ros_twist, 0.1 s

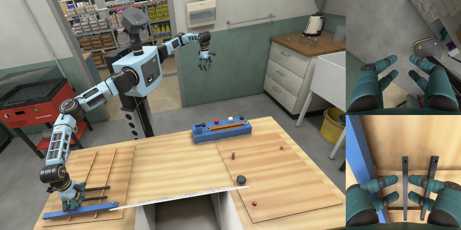R 50 -729 22, 0 0 -100, -44 90 0, 17, tips 19 -17 109, 19 16 109, -19 16 109, -19 -16 108. L 363 339 233, 0 0 -100, -26 -97 0, 24, tips 18 20 131, 19 -20 131, -19 -19 131, -19 20 131. Base. Camera 721 -882 770, -40 70 -60, 90 40 -14

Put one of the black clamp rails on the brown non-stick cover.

right_twist: {linear: {x: 0.009, y: -0.009, z: -0.001}, angular: {x: 0.00, y: 0.00, z: 0.00}}
right_gripper: {position: 0.017}
right_thumb: {thumb_x: 0.000, thumb_y: 0.000, thumb_z: 0.000}
right_index: {index_x: 0.000, index_y: 0.000, index_z: 0.000}
right_middle: {middle_x: 0.000, middle_y: 0.000, middle_z: 0.000}
right_ring: {ring_x: 0.000, ring_y: 0.000, ring_z: 0.000}
left_twist: {linear: {x: 0.000, y: 0.000, z: 0.000}, angular: {x: 0.00, y: 0.00, z: 0.00}}
left_gripper: {position: 0.023}
left_thumb: {thumb_x: 0.000, thumb_y: 0.000, thumb_z: 0.000}
left_index: {index_x: 0.000, index_y: 0.000, index_z: 0.000}
left_middle: {middle_x: 0.000, middle_y: 0.000, middle_z: 0.000}
left_ring: {ring_x: 0.000, ring_y: 0.000, ring_z: 0.000}
cmd_vel: {linear: {x: 0.000, y: 0.000}, angular: {z: 0.00}}
